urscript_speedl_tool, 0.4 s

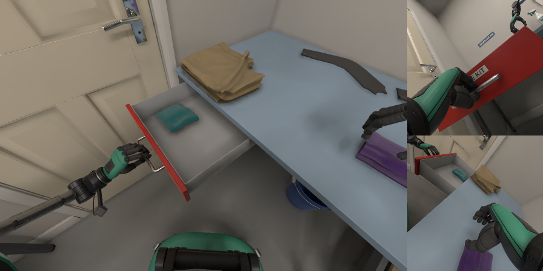R 398 291 184, -5 100 3, -64 -5 76, 55, tips 15 12 125, 21 81 125, 4 81 126, -12 82 122, -27 85 110. L -213 504 267, 69 47 55, -39 88 -26, 0, tips 15 -42 123, 20 -53 124, 3 -53 124, -13 -56 121, -28 -56 109. Base. Head 3 42. Camera 1204, -1 81 58, 100 1 0

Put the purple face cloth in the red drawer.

speedl(in_tool([-0.101, -0.173, -0.006, 0.02, 0.03, -0.02]), a=5) # right
rq_move(111) # right
set_thumb([0.000, 0.000, 0.000]) # right
set_index([0.000, 0.000, 0.000]) # right
set_middle([0.000, 0.000, 0.000]) # right
set_ring([0.000, 0.000, 0.000]) # right
set_little([0.000, 0.000, 0.000]) # right
speedl(in_tool([0.000, 0.000, 0.000, 0.00, 0.00, 0.00]), a=5) # left
rq_move(255) # left
set_thumb([0.000, 0.000, 0.000]) # left
set_index([0.000, 0.000, 0.000]) # left
set_middle([0.000, 0.000, 0.000]) # left
set_ring([0.000, 0.000, 0.000]) # left
set_little([0.000, 0.000, 0.000]) # left
set_base([0.000, 0.000, 0.000])
set_head([0.00, 0.00])
